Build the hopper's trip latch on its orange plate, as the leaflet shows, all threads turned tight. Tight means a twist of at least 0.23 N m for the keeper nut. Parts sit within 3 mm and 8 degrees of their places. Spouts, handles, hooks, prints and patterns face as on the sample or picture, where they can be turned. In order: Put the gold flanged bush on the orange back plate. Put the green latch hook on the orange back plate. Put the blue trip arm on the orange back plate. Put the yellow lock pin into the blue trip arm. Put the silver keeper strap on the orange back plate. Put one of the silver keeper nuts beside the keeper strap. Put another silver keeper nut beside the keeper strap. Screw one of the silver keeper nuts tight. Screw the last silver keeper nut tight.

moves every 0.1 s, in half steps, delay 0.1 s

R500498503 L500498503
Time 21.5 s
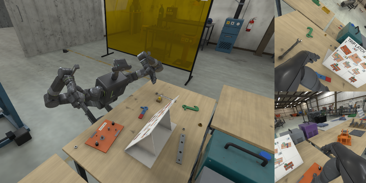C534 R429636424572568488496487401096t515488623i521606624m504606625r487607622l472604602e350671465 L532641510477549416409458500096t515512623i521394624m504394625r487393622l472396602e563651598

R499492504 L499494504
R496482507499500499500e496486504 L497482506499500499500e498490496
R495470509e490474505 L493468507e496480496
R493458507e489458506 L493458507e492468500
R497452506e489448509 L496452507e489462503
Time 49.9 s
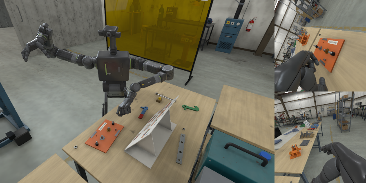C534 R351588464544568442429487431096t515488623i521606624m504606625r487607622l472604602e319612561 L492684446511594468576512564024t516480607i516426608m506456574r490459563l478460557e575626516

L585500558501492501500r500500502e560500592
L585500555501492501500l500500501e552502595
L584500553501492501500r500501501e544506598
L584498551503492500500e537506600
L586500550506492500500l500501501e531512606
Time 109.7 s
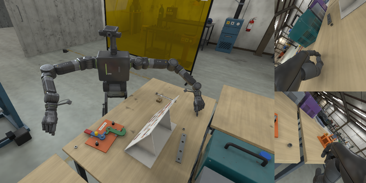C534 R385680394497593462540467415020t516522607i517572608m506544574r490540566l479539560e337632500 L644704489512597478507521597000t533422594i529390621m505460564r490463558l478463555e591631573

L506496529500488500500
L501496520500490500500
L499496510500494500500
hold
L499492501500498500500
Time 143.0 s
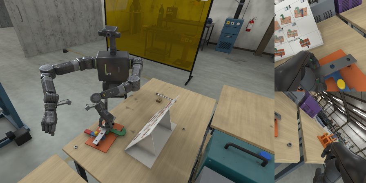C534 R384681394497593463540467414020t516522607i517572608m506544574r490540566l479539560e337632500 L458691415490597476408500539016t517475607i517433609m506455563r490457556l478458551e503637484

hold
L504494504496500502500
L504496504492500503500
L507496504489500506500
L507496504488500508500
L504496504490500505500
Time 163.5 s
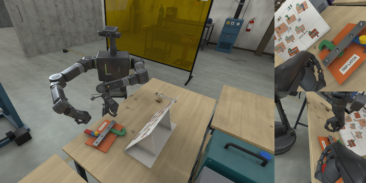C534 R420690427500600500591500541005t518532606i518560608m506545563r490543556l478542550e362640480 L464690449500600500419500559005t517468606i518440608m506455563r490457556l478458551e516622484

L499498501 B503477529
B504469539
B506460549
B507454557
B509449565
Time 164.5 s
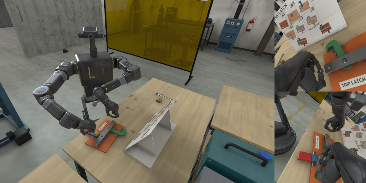C534 R436690405500600500565500576005t518532606i518560608m506545563r490543556l478542550e362640429 L467690444500600500402500519005t517468606i518440608m506455563r490457556l478458551e500622498

B510447568
B509451563
B508456556
B506463547
B504471537
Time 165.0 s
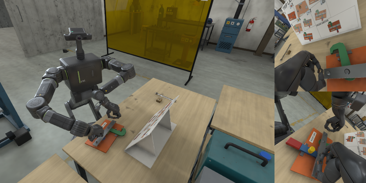C534 R448691396500600500547500588005t518532606i518560608m506545563r490543556l478542550e370640404 L470690441500600500400500497005t517468606i518440608m506455563r490457556l478458551e490622502

B502481524
B501490513
hold
R502496504
hold
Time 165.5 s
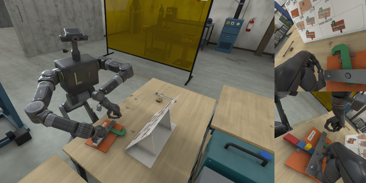C534 R451690396500600500543500591005t518532606i518560608m506545563r490543556l478542550e373640399 L470690442500600500400500492005t517468606i518440608m506455563r490457556l478458551e488621503

hold
hold
hold
hold
hold
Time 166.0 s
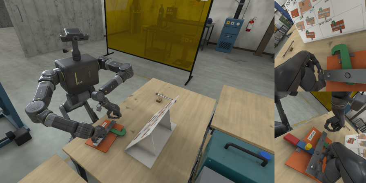C534 R451690395500600500543500590005t518532606i518560608m506545563r490543556l478542550e372640399 L470690441500600500400500492005t517468606i518440608m506455563r490457556l478458551e487622502

hold
hold
R499498501
hold
hold
R496496499 L496498499
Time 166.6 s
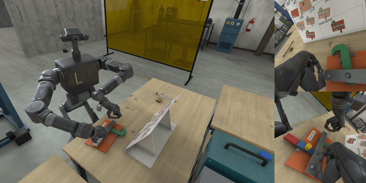C534 R451690395500600500543500591005t518532606i518560608m506545563r490543556l478542550e372640399 L470690441500600500400500492005t517468606i518440608m506455563r490457556l478458551e487622502

R491496498 L491498495
R488498495 L487498491
R487502494 L485502489
R491510495 L491508495
R497516500 L497514500
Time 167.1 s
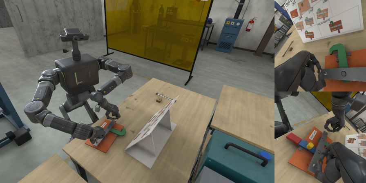C534 R448691393500600500543500590005t518532606i518560608m506545563r490543556l478542550e371641398 L467691439500600500400500492005t517468606i518440608m506455563r490457556l478458551e485623499

R500520503 L500520503
R500518503 L500520503
R500512503 L500514503
R500504503 L500506503
R500500503
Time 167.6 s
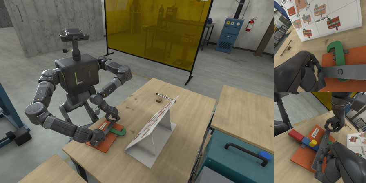C534 R448696393500600500543500591005t518532606i518560608m506545563r490543556l478542550e371643399 L467696439500600500400500492005t517468606i518440608m506455563r490457556l478458551e485626499

hold
hold
R500500503500510500500 L499500501500510500500
R501500501500524500500 L499500501500522500500
R500500500500546500500 L499500501499546501500e520486520
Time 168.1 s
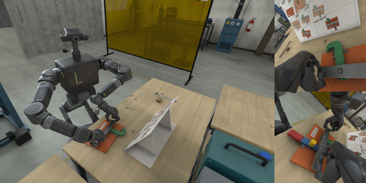C534 R448696393500600500550500587005t518532606i519560608m506545563r490543556l478542550e369643398 L467696439500600500400500500005t517467606i518440608m506455563r490457556l478458551e486625500

R500500500500566500500e434492489 L500500500499568501500
R499500499499584501500 L501500501500584500500t500494498
R499500499500594500500e426472493 L501500501500592500500e547482558
R499500499500588500500 L500500500500588500500
R497500500500580500500 L500498500500580500500e537488557
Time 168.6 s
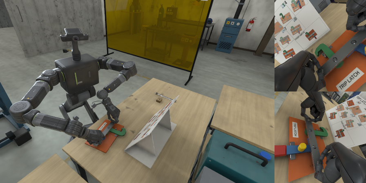C534 R448696393499600500595501531005t518532606i519560608m506545563r490543556l478542550e351638396 L468696438500600500426500567005t517468606i518440608m506455563r490457556l478458551e496620513

R497500500500574500500 L499498501499572501500
R497500500500570500500 L499500501499570501500
R496500502500568500500e496480499 L499500501500570500500e521492540
R496500502500570500500 L499500501500568500500e512482529
R496498502500568500500 L499500501500566500500e504470520
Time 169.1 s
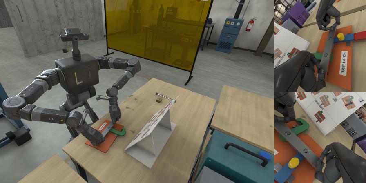C534 R448696392500600500594500466005t518532606i519560608m506545563r490543556l478542550e348632396 L468696438500600501483499599005t517468607i518440608m506455563r490457556l478458551e502617525

R497498503500560500500 L499500501500560500500
R497498503500554500500 L499500501500552500500
R497498503500554500500 L499500501500550500500
R497498503500554500500 L499498501499554499500e513540512
R497498503500556500500 L499498501499558499500e521586516
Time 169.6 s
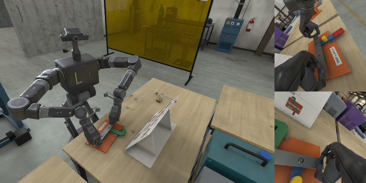C534 R447696393500600500565500424005t518532606i519560608m506545563r490543556l478542550e354634396 L468696438500600501534499594005t517468607i518440608m506455563r490457556l478458551e503617527

R497498503500560500500 L499500501500560500500e515602511
R497498503501562501500 L499500501500562500500e503596500
R497498503501572501500 L499498501500574500500e487596478
R499500504500588500500 L499500501500590500500
R497500506500596500500e585512519 L499500501499596501500
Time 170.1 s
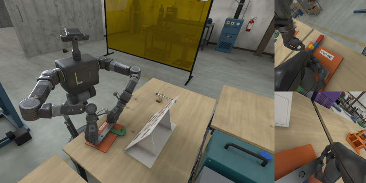C534 R447696393500600500504500400005t518532606i519560608m506545563r490543556l478542550e370636398 L467696438500600501584500554006t517468607i518440608m506455563r490457556l478458551e502641523

R497500506500588500500 L497500503500590500500
R497500506499568501500e558496519 L497500503499570499500
R499500504500544500500e539482513 L499500501499544499500
R499498504t500503499i501495498 L499498501t500497499i501505498
R499496504501494501500t499500500i500499500 L499498501501496499500t499500500i500501500
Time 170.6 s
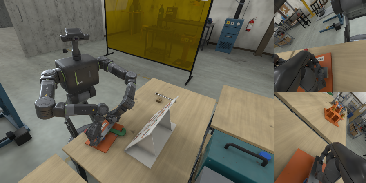C534 R447696393501600500452500412005t518532606i519560608m506545563r490543556l478542550e383635402 L467696438499600500600501503006t517468607i518440608m506455563r490457556l478458551e494643511

R499496501501468501500t500499500i500501500e480486493 L500498503501470499500t500501500i500499500
R499496501500442500500t500498500i500502500 L500498503500442497500t500502500i500498500
R499498501499422499500t500497500i500502500 L500498503499420499500t500503500i500497500
R500498500499404499500t500497500i500503500e422484479 L501498501500404500500t500503500i499497500e541482571
R501496499500404500500t499496500i499505499m500499504r500498504l500499503 L501496501500404500500t500505501i499495500m500501504r500501502l501502502e535456560
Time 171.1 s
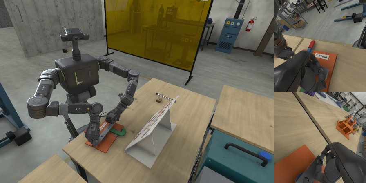C534 R447696393500600500507500400010t518529607i519563608m506545563r490543556l478542550e370631398 L467696438501600501582499557010t517471607i518437609m506455563r490457556l478458551e502642524

R500496500500416500500t499498500m500498507 L500496503497416500500t500503499i499496499m500502507r500502506l500501503
R500496500501426499500i499502500m500499509r500498507l501498506 L500498503499426501500t501501499m500502508l501502506
R500498500501432499500r500500504l500499503 L500498503499430501500t500499499m500500507l500500504e505444510
R501498499501434499500m500501504r500500504 L500498503500432500500r500500502l500500502
R500498500500436500500m500500502l501499503e460492499 L500496503500436500500t500499500m500500503r500500502l500500502
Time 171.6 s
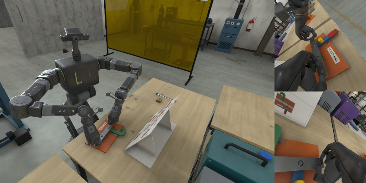C534 R447696393500600501570501429013t517527607i517567608m506543572r490541563l478540556e354630396 L468696438500600500526500596014t517473606i517433608m506456572r490459562l478460556e506628530

R500498500500436500500m500500502r500500502e467482500 L500498503500434500500m500500502r500500502
R501496501500436500500r500500502 L500498503500434500500r500500502
R501496501500436500500l500500502 L499496501499434501500r500500502l500500501e489504474
R501498501501436499500r500499501 L500498503499434501500
R501498501500436497500r500499501 L500498503500434500500
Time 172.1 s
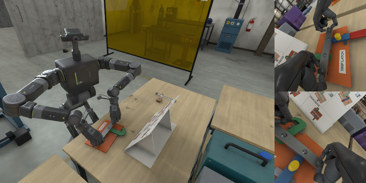C534 R448696392499600501598501480013t517527607i517567608m506543574r490541565l479539560e348627396 L468696438500600500467500594013t517473606i517433608m506457574r490459565l478460558e503628525

R501498501499436499500 L500498503500436500500l501501501
R503496503499434499500e513540498 L499496501500436500500e473504452
R503496505500432500500e521558500 L499500504501432499500
R500498506500422500500e537568504 L499498504501422499500
R500498506500410500500t500501500i500498500 L500498503500412500500t500499500i500501500
